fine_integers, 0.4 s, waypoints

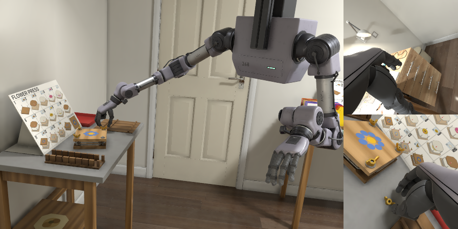R 363 -726 47, 0 0 -100, 93 -37 0, 25, tips 15 27 125, 22 67 125, 5 67 125, -11 40 66, -27 37 59. L 419 324 179, 23 18 -96, -97 9 -22, 96, tips 15 12 123, 26 -105 124, 5 -106 125, -16 -106 122, -40 -102 103. Base. Camera 1273 694 606, -68 -68 -28, -72 69 6
36348,-72641,4669,26013,17604,19,2533,1486,2678,12458,2227,6715,12543,500,6707,12540,-1129,3985,6577,-2702,3748,5910,41913,32434,17941,-19424,20790,-452,9600,1502,1199,12308,2592,-10542,12444,500,-10619,12530,-1612,-10634,12168,-3972,-10202,10319,0,0,0

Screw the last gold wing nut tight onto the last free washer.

36554,-71896,1458,26510,16860,20,2527,1493,2663,12459,2220,6712,12544,500,6703,12543,-1141,3976,6578,-2738,3766,5845,41919,32442,17967,-19423,20790,-451,9600,1500,1196,12309,2592,-10541,12444,500,-10618,12530,-1612,-10633,12168,-3972,-10202,10319,16,-9,0
